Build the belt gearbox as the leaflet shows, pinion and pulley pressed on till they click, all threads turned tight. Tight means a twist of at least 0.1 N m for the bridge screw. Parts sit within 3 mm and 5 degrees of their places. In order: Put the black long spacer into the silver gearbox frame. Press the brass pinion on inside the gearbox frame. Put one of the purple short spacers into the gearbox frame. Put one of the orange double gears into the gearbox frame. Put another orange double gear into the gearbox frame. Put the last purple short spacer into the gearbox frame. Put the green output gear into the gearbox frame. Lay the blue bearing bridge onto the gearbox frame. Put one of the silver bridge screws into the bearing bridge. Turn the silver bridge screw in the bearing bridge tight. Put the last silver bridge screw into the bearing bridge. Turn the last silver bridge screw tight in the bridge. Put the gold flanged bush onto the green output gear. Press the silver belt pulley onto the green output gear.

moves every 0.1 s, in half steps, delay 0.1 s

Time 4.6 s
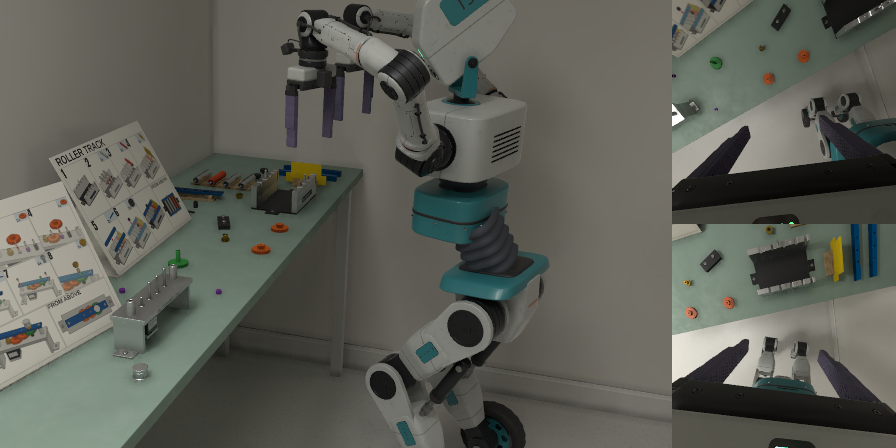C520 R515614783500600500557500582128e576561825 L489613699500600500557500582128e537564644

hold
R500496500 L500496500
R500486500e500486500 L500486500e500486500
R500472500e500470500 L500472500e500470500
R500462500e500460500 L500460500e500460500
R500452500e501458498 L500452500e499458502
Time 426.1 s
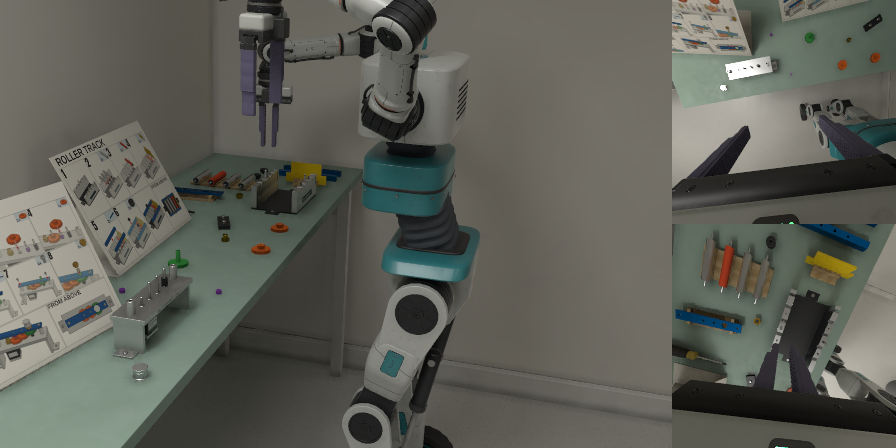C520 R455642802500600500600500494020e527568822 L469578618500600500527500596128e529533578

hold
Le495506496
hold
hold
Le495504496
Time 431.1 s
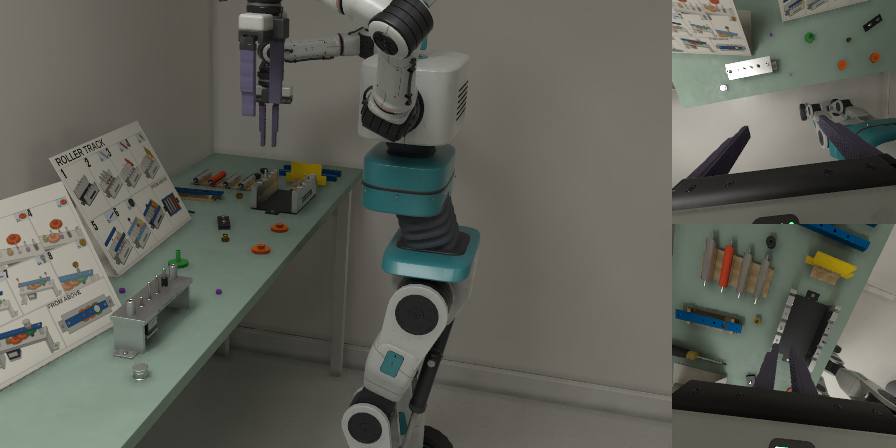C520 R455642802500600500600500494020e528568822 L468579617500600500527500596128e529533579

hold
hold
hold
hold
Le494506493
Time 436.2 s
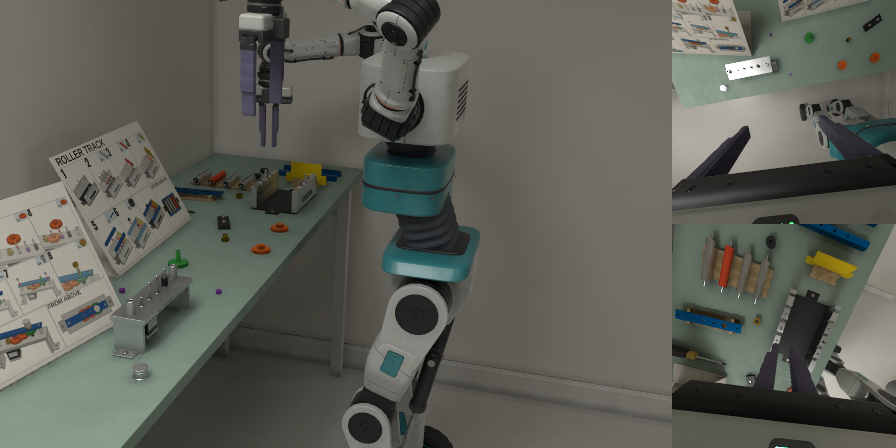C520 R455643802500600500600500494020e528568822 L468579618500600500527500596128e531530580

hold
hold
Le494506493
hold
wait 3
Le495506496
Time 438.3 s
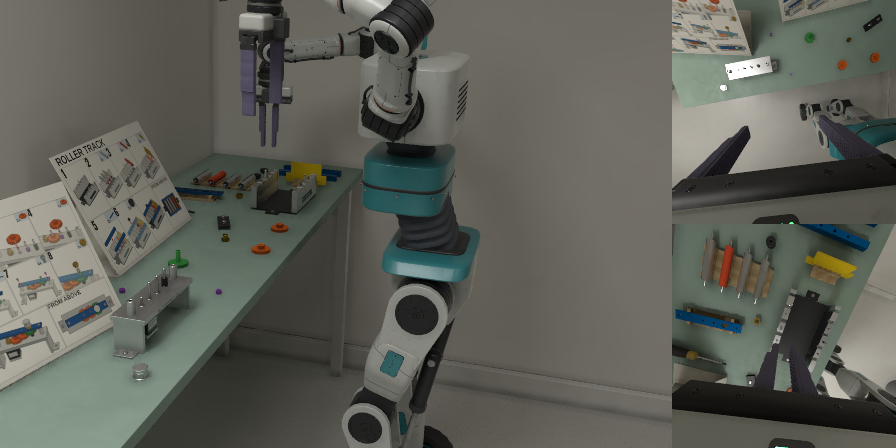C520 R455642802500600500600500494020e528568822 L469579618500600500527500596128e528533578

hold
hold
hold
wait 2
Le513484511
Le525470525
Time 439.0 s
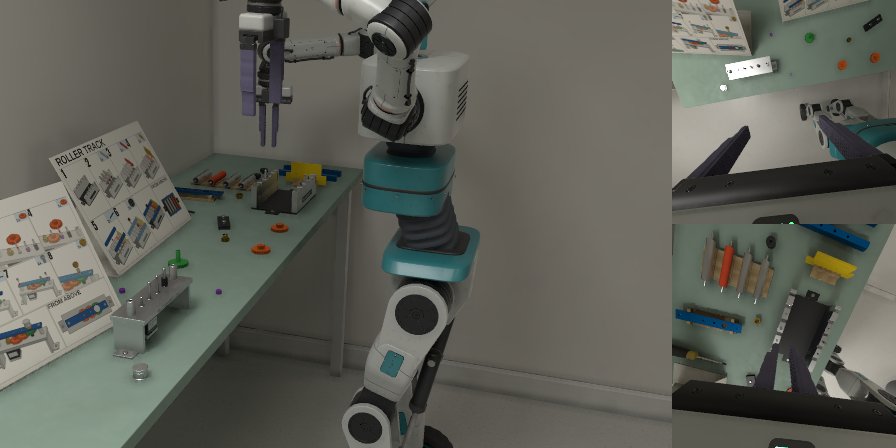C520 R455642802500600500600500494020e528568822 L468579618500600500527500596128e528534577

Le525474525
hold
hold
hold
hold
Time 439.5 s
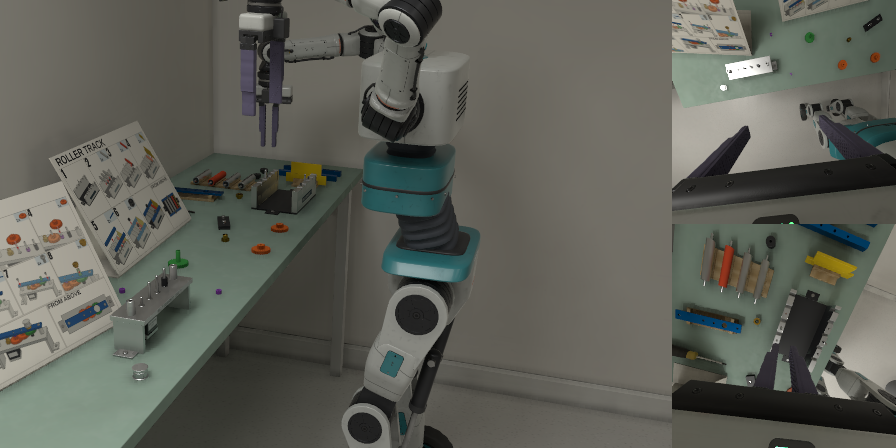C520 R455642802500600500600500494020e528568822 L468579618500600500527500596128e532530581

hold
hold
hold
Le494506493
hold
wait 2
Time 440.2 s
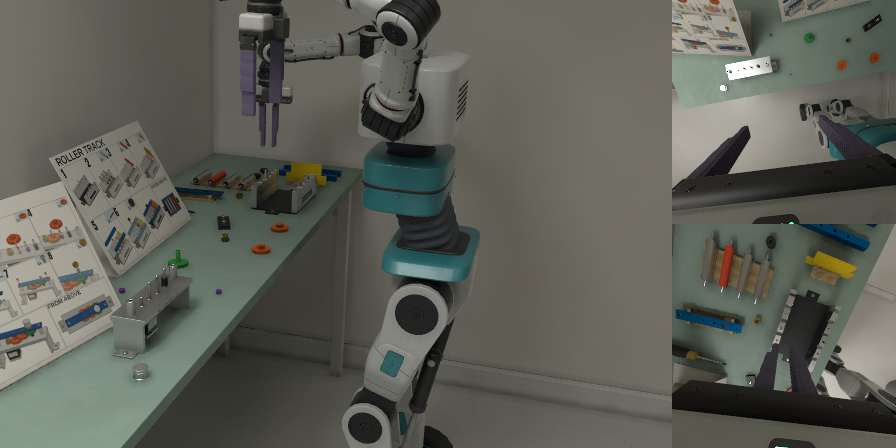C520 R455642802500600500600500494020e528568822 L468579618500600500527500596128e531530581

hold
hold
Le494506493
hold
hold
hold
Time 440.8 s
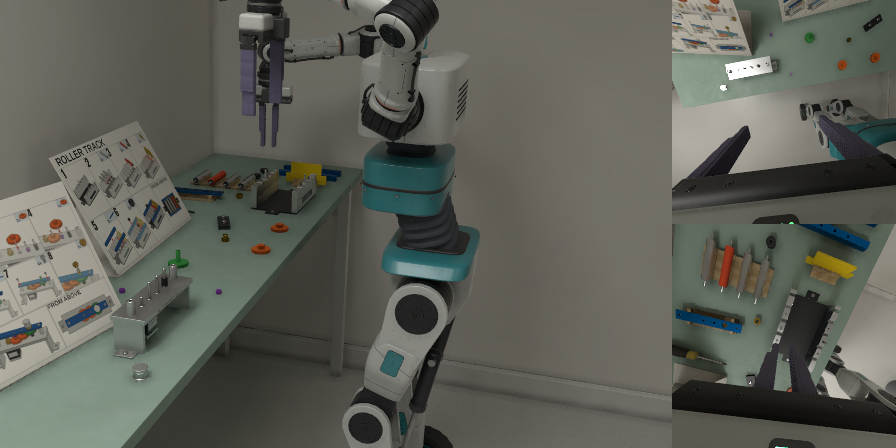C520 R455642802500600500600500494020e527568822 L469579617500600500527500596128e530531580

hold
Le495506496
hold
Le494508493
hold
hold
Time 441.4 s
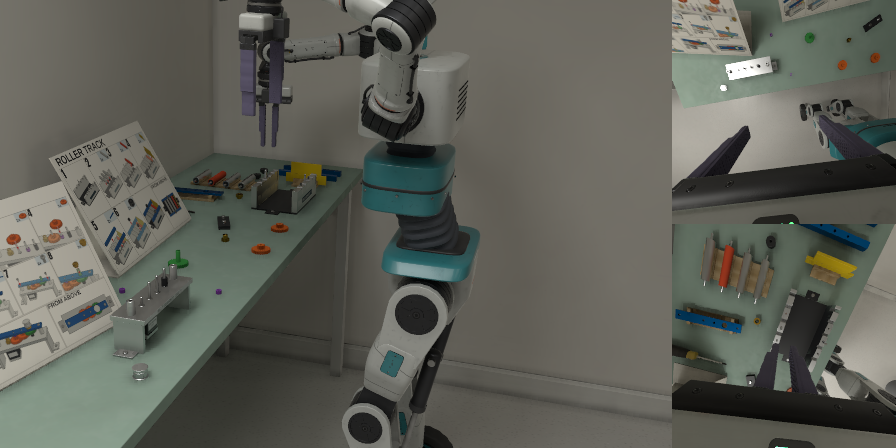C520 R455642802500600500600500494020e527568822 L468578618500600500527500596128e529532579

hold
hold
Le495506496
hold
hold
hold
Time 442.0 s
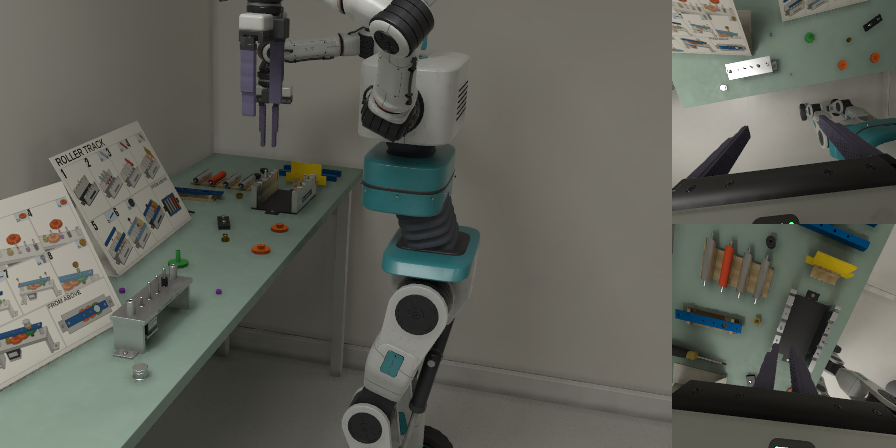C520 R455642802500600500600500494020e528568822 L469579618500600500527500596128e529533578

hold
hold
Le493506495
hold
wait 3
Le505494504
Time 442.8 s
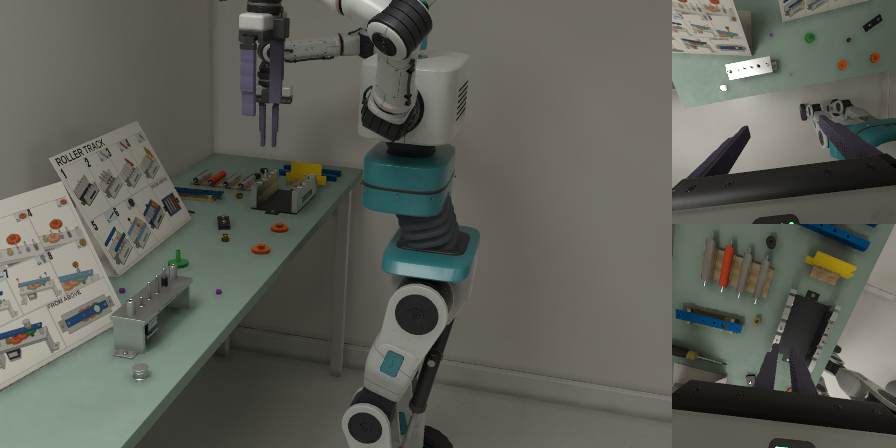C520 R455642802500600500600500494020e528568822 L468579618500600500527500596128e528534577

Le518480515
Le525470525
Le520478521
hold
hold
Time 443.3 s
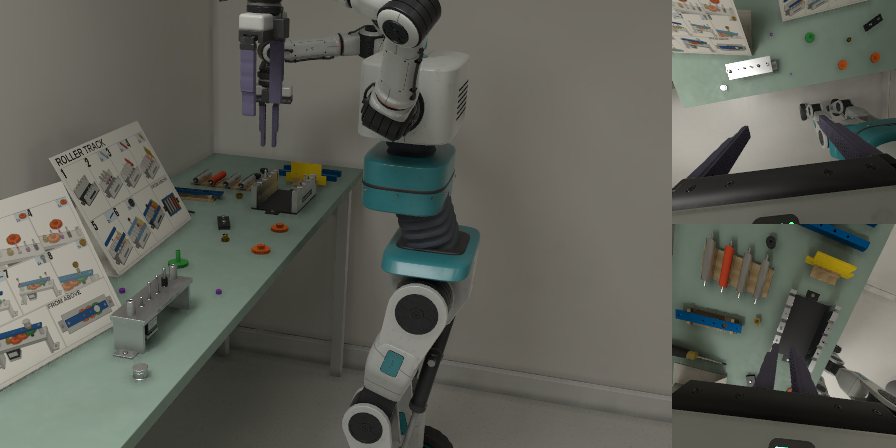C520 R455643802500600500600500494020e527568822 L469579618500600500527500596128e532529581

hold
hold
hold
Le492508493
hold
hold
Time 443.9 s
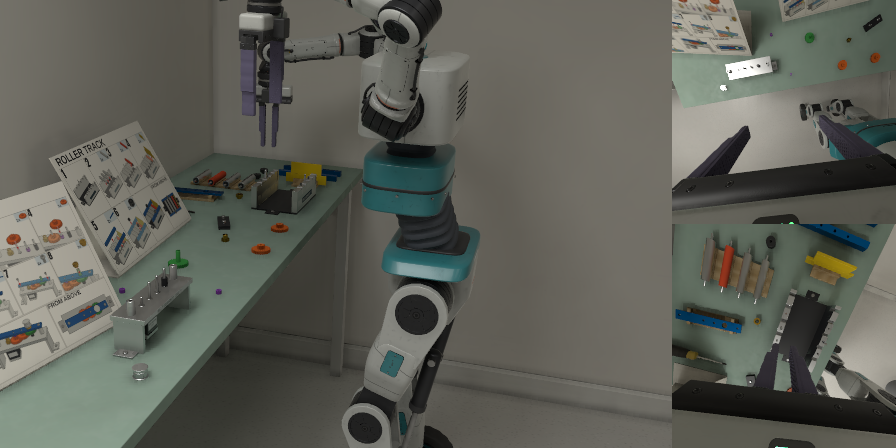C520 R455642802500600500600500494020e528568822 L468578618500600500527500596128e531530581

hold
hold
hold
Le494506493
hold
hold
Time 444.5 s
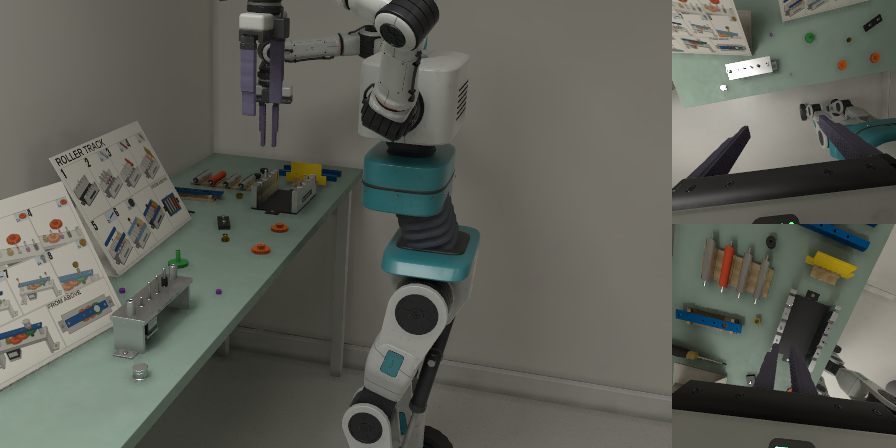C520 R455642802500600500600500494020e527568822 L469578618500600500527500596128e531531580

hold
hold
Le493508495
hold
hold
hold
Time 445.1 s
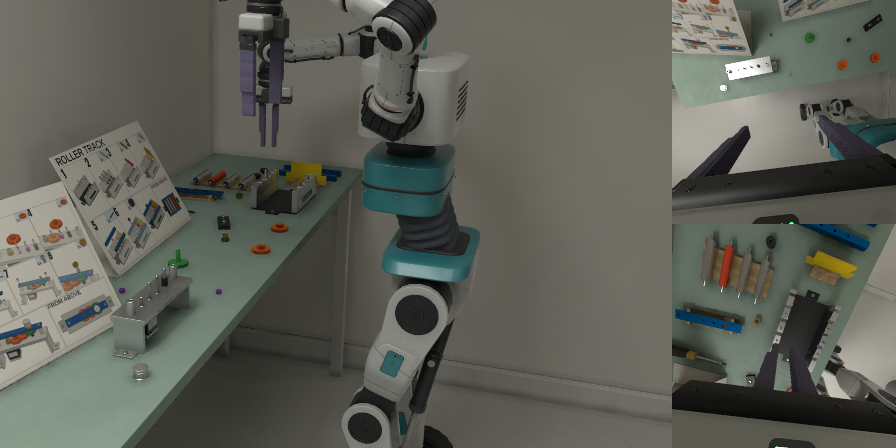C520 R455642802500600500600500494020e528568822 L468579617500600500527500596128e530532579

hold
Le494506493
hold
hold
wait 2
Le493506495
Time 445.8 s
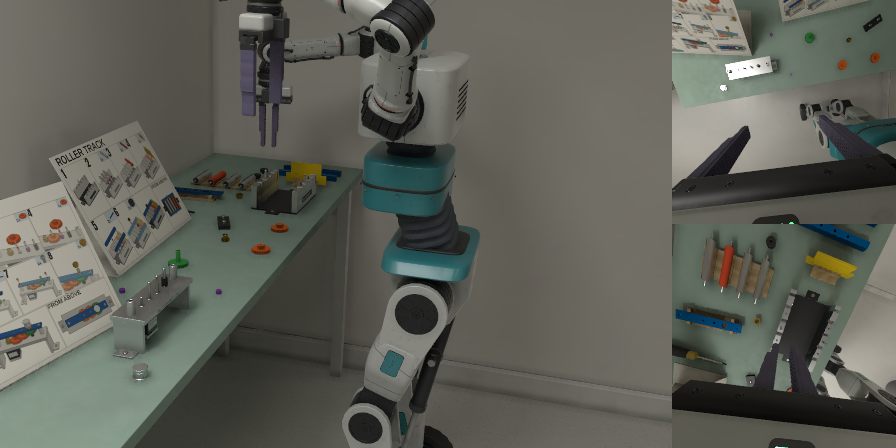C520 R455642802500600500600500494020e527568822 L469579618500600500527500596128e529533578

hold
hold
hold
hold
hold
Le514484514
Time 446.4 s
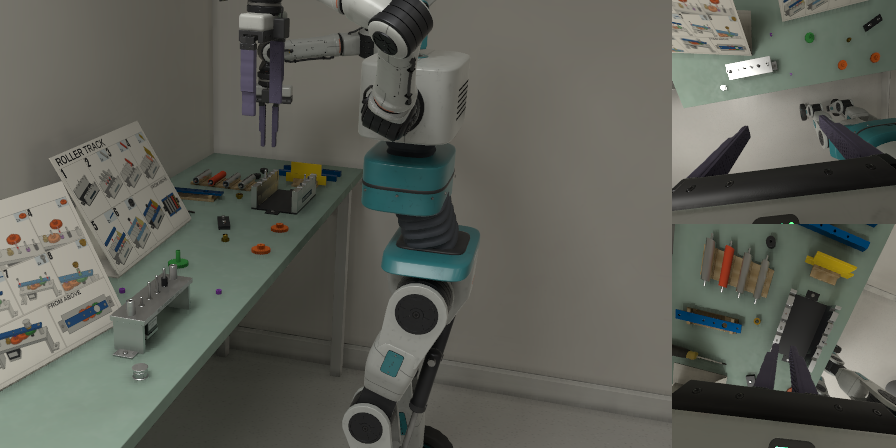C520 R455642802500600500600500494020e527568822 L469579618500600500527500596128e528534578

Le527470525
Le522476521
hold
hold
hold
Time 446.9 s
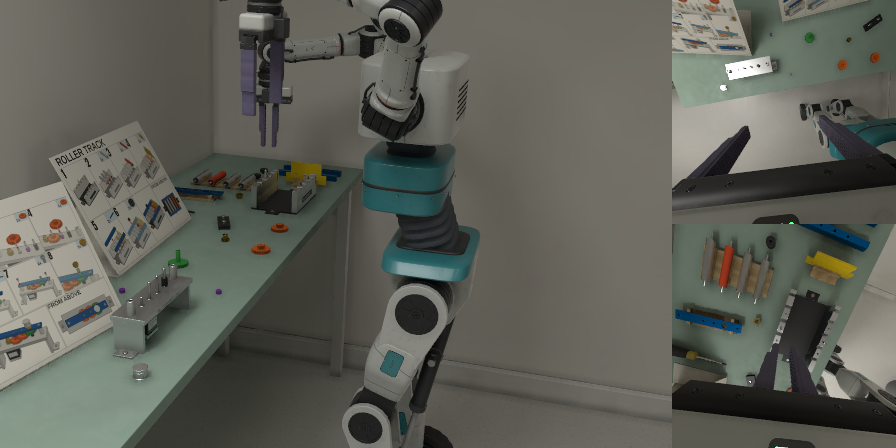C520 R455642802500600500600500494020e528568822 L469579618500600500527500596128e532529581

hold
Le494506493
hold
hold
hold
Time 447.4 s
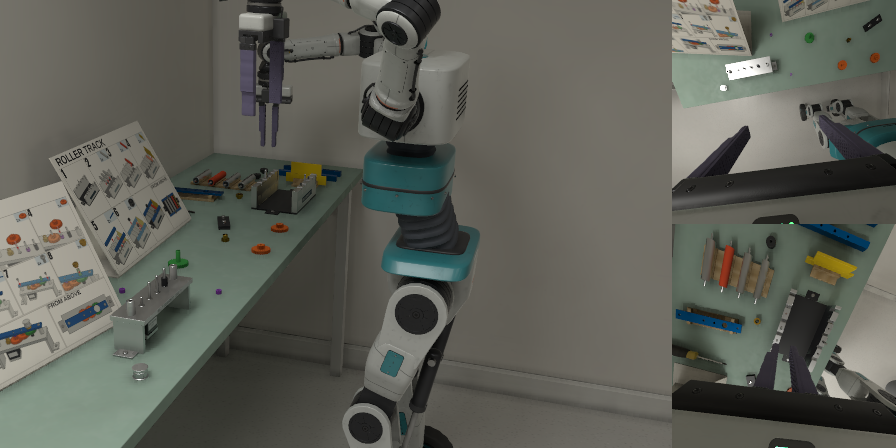C520 R455642802500600500600500494020e527568822 L468579618500600500527500596128e531530581

hold
hold
Le494508493
hold
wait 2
Le493508495
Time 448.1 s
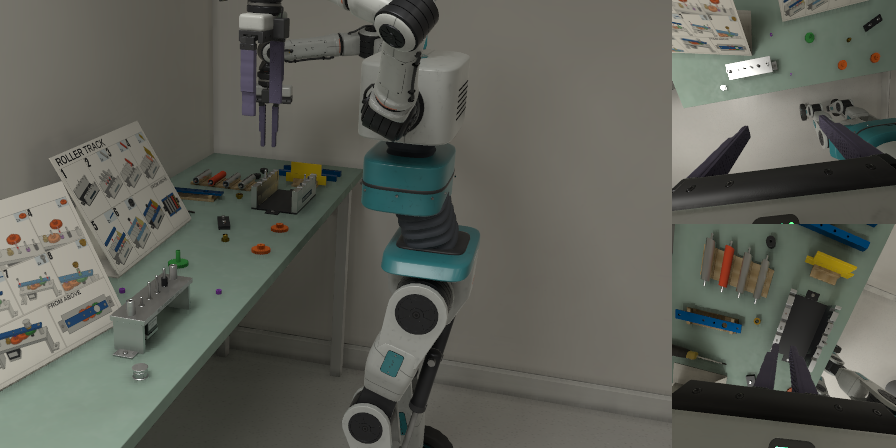C520 R455642802500600500600500494020e527568822 L469579617500600500527500596128e530531580

hold
hold
hold
hold
Le494506493
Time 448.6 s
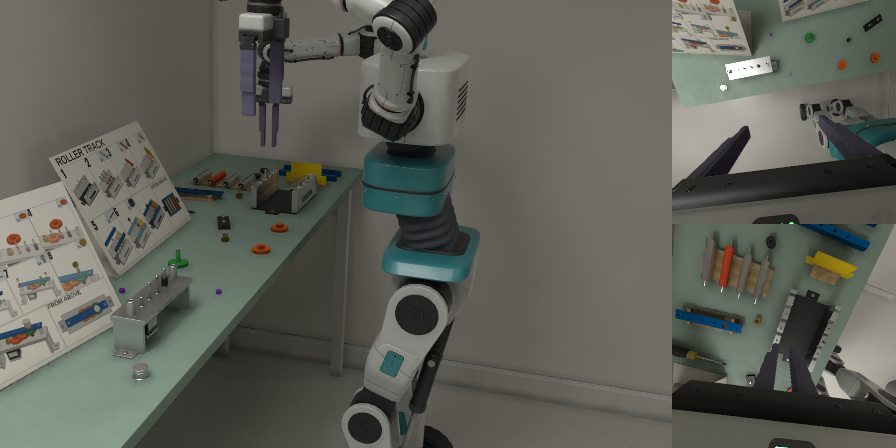C520 R455642802500600500600500494020e528568822 L468579618500600500527500596128e530532579

hold
hold
Le495506496
hold
hold
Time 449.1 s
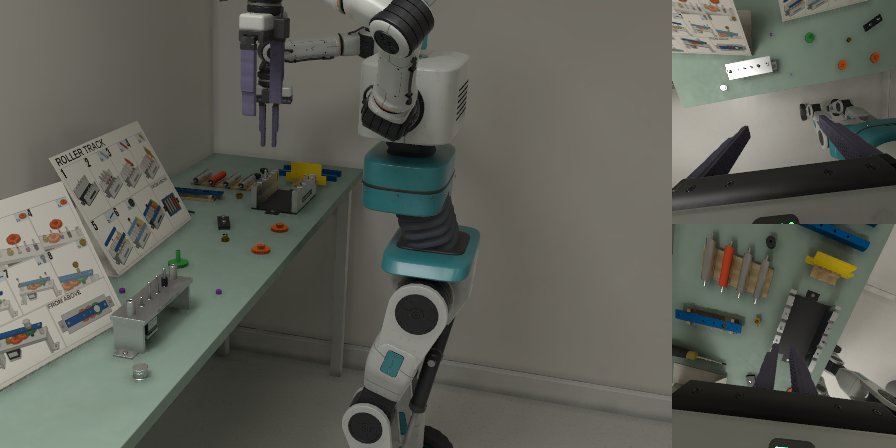C520 R455643802500600500600500494020e527568822 L469579618500600500527500596128e528533578

hold
hold
hold
Le495504496
hold
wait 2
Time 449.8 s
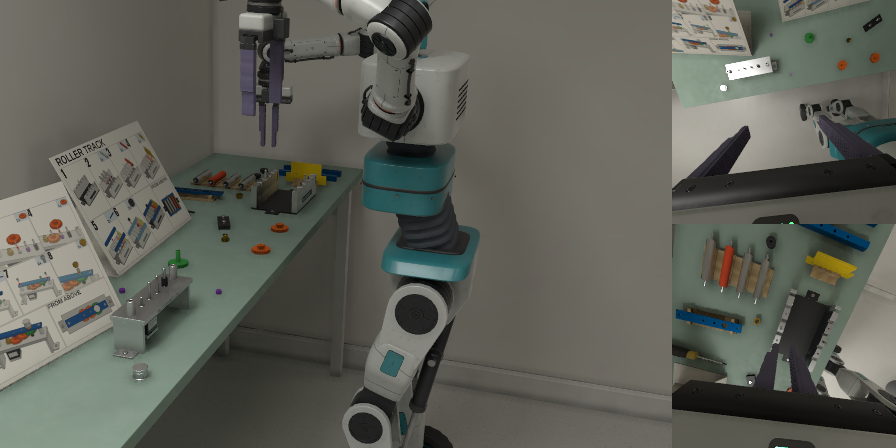C520 R455642802500600500600500494020e527568822 L468579618500600500527500596128e528534577

hold
hold
Le516482515
Le528468528
Le523474524
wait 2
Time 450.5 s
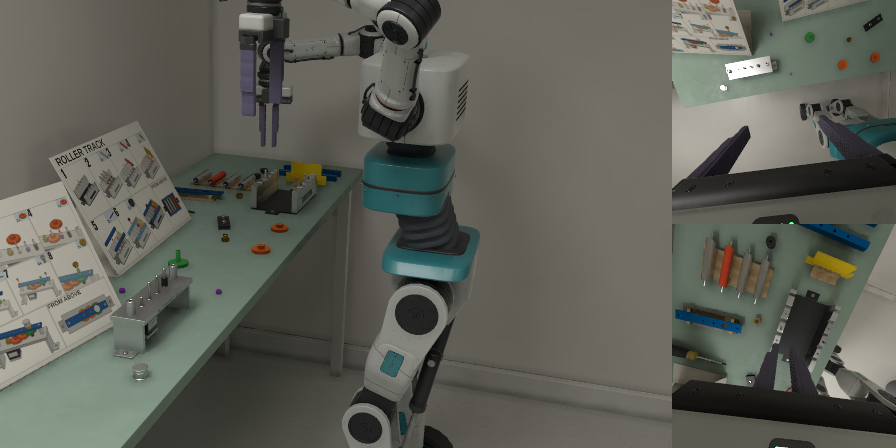C520 R455643802500600500600500494020e527568822 L469579618500600500527500596128e532529581

hold
hold
hold
hold
Le494506493
hold
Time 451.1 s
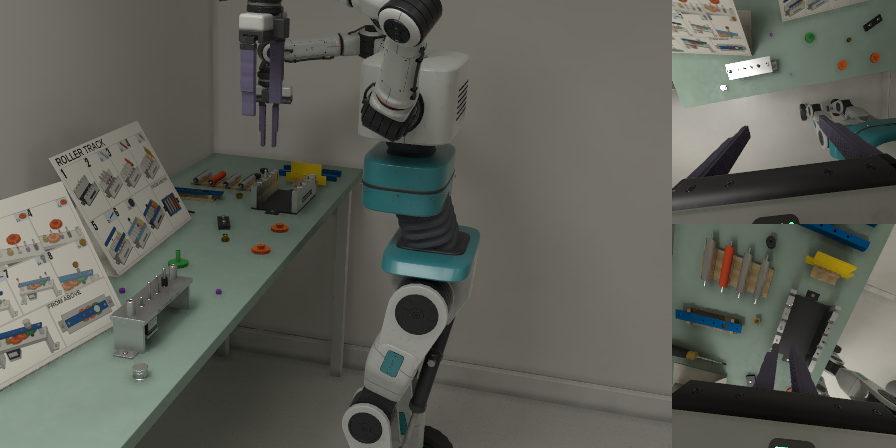C520 R455642802500600500600500494020e528568822 L468579618500600500527500596128e532529581

hold
hold
hold
Le495506496
hold
Le494508493
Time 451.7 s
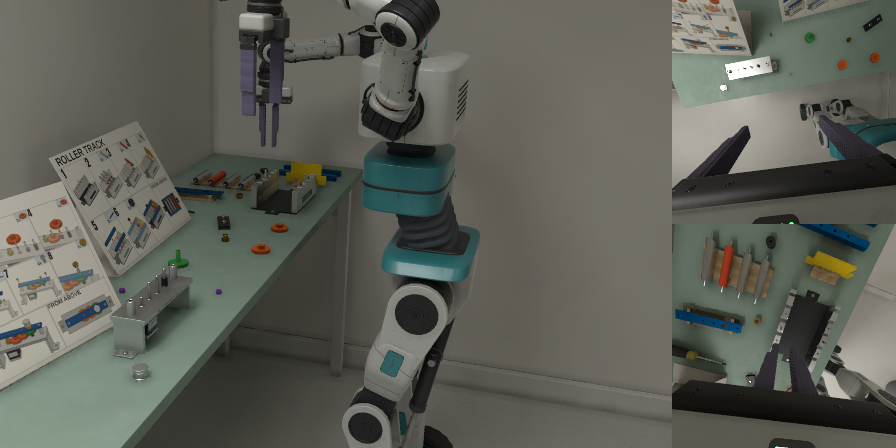C520 R455643802500600500600500494020e527568822 L469579618500600500527500596128e531531580

hold
hold
hold
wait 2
Le493506495
hold
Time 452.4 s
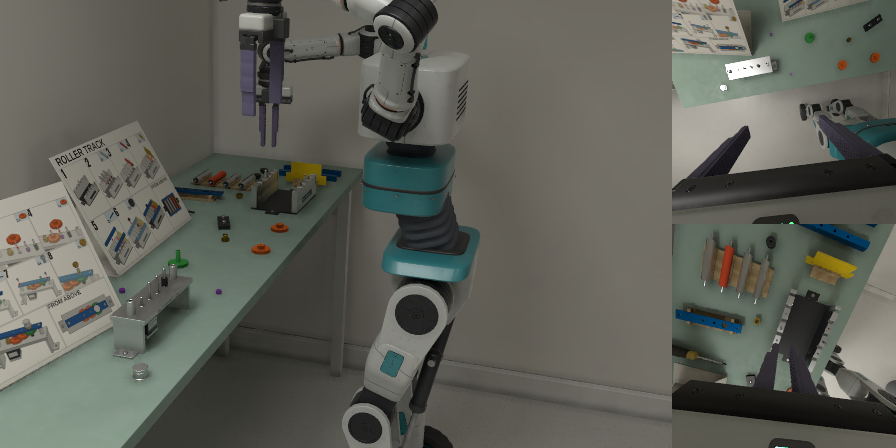C520 R455642802500600500600500494020e528568822 L469579618500600500527500596128e530532579

hold
hold
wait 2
Le494508493
hold
hold
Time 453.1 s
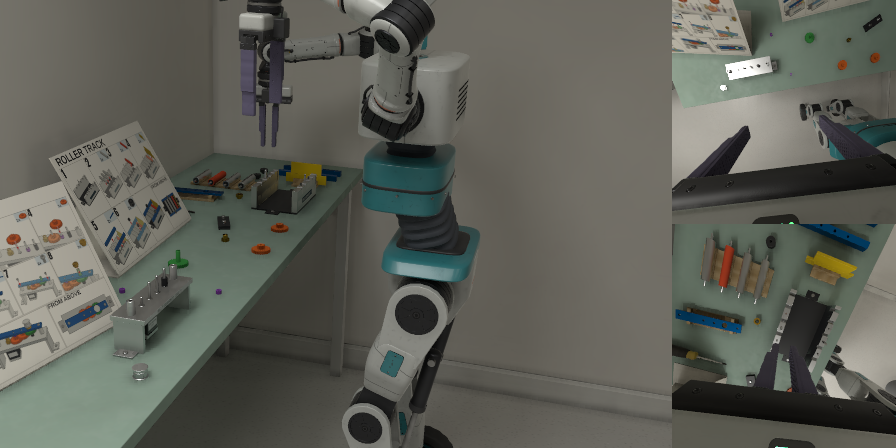C520 R455642802500600500600500494020e527568822 L469579618500600500527500596128e529533578

hold
hold
hold
Le495506496
hold
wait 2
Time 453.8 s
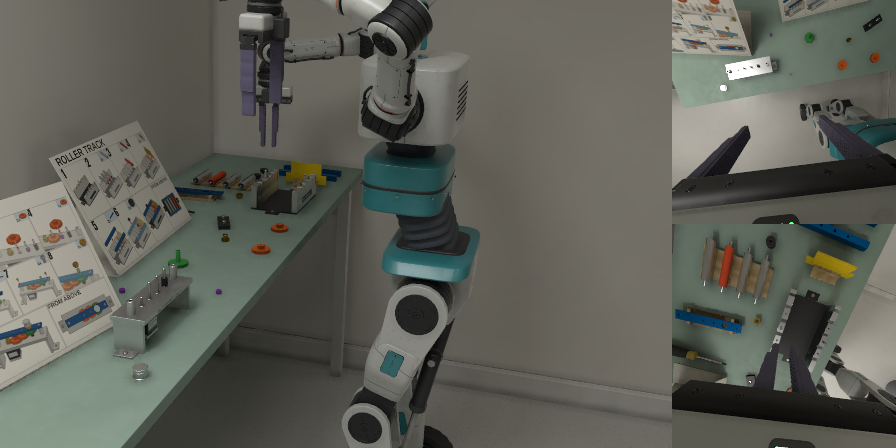C520 R455642802500600500600500494020e528568822 L468579618500600500527500596128e528534577

hold
Le513484511
Le525470525
Le523474524
hold
hold
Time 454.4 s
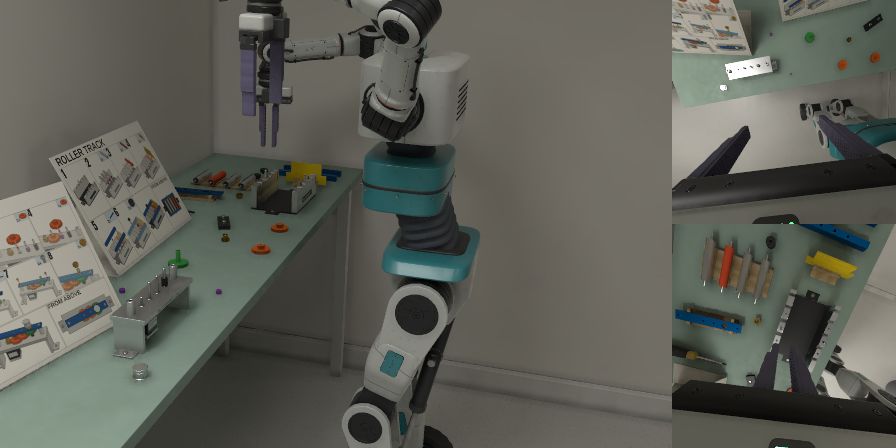C520 R455643802500600500600500494020e527568822 L469579618500600500527500596128e532530581

hold
hold
hold
Le494506493
hold
hold
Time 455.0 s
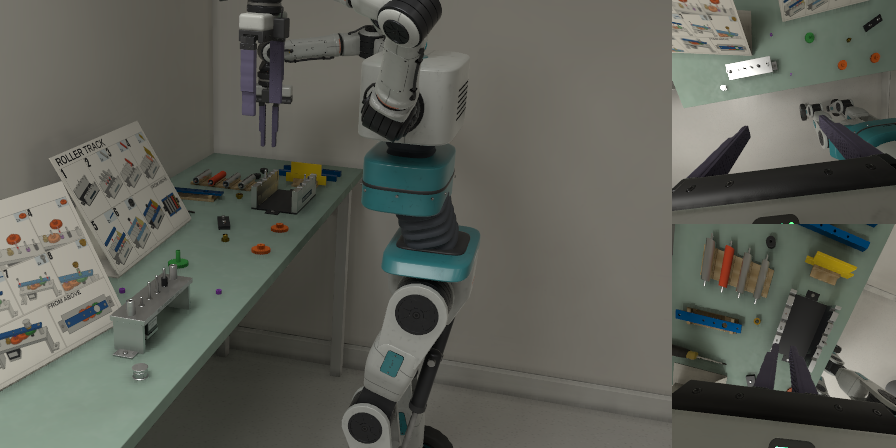C520 R455642802500600500600500494020e528568822 L468578618500600500527500596128e531530581

hold
hold
hold
Le494508493
hold
hold
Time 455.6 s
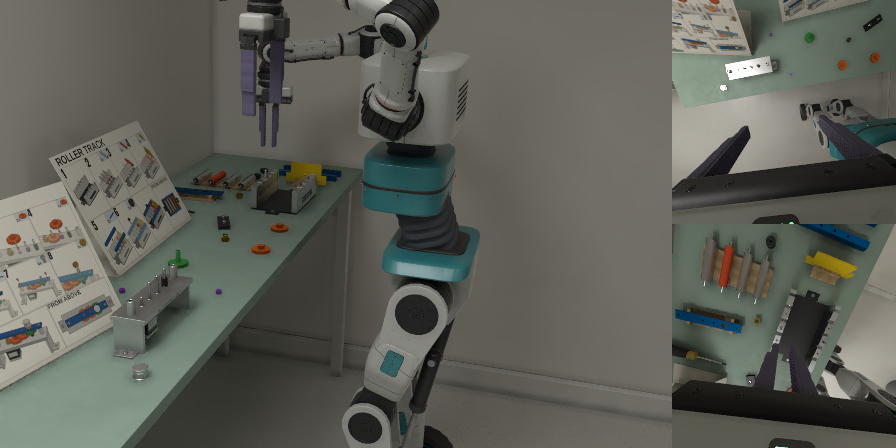C520 R455643802500600500600500494020e527568822 L469579618500600500527500596128e531531580

hold
hold
Le495506496
hold
Le494506493
hold
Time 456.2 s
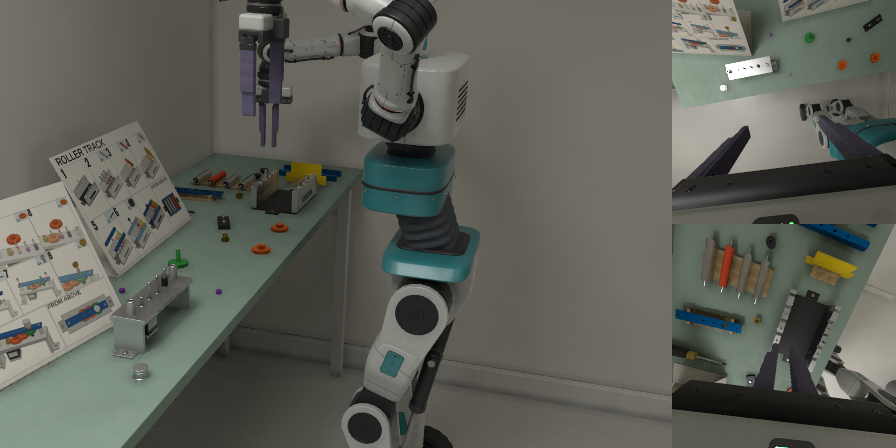C520 R455642802500600500600500494020e528569822 L468579617500600500527500596128e530532579

hold
hold
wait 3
Le493508495
hold
hold
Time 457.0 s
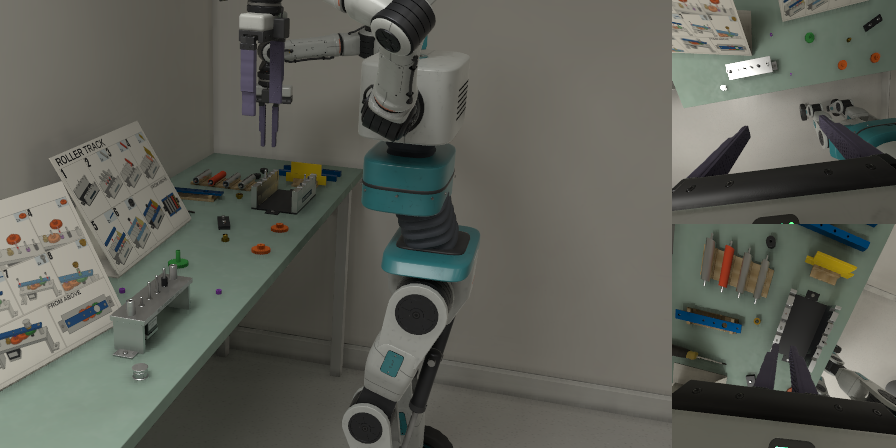C520 R455643802500600500600500494020e527568822 L469579618500600500527500596128e529533578

hold
hold
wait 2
Le493506495
hold
hold
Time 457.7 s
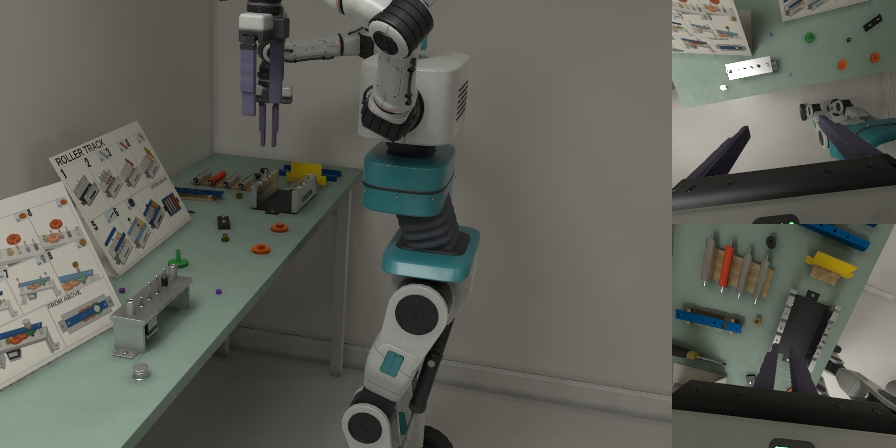C520 R455642802500600500600500494020e528568822 L469578618500600500527500596128e528534577

hold
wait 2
Le513484511
Le525470525
Le525472525
hold
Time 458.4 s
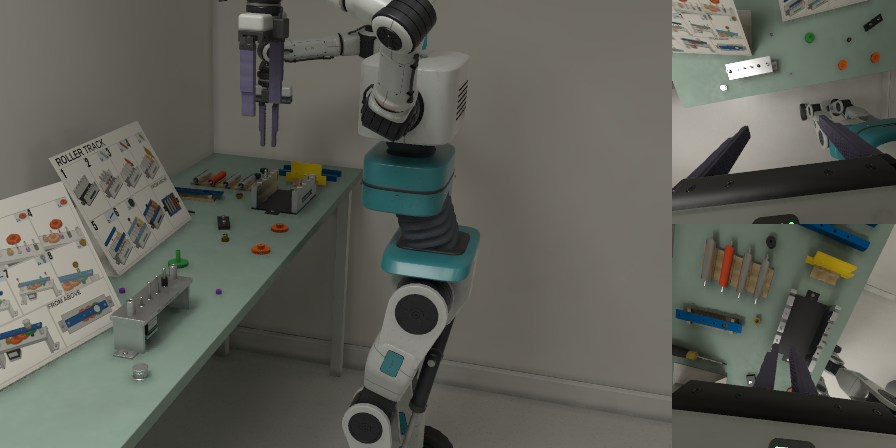C520 R455642802500600500600500494020e527568822 L469579617500600500527500596128e530531580

hold
hold
hold
hold
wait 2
Le494508493
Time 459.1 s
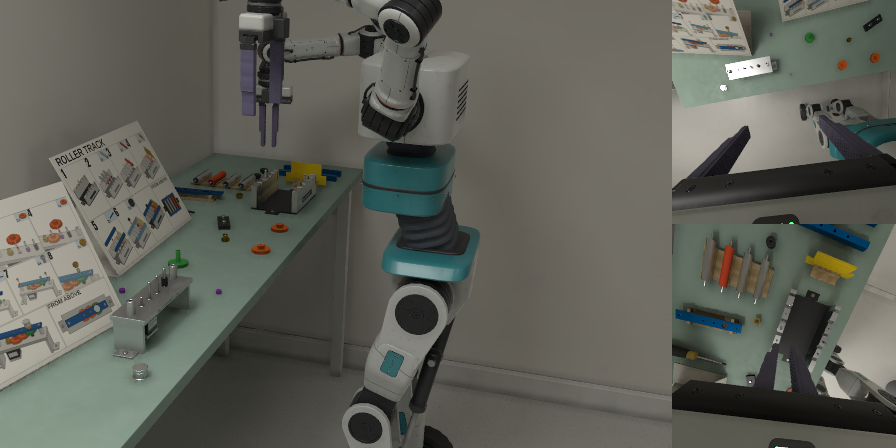C520 R455642802500600500600500494020e527568822 L468579618500600500527500596128e532529581

hold
hold
hold
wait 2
Le494506493
hold
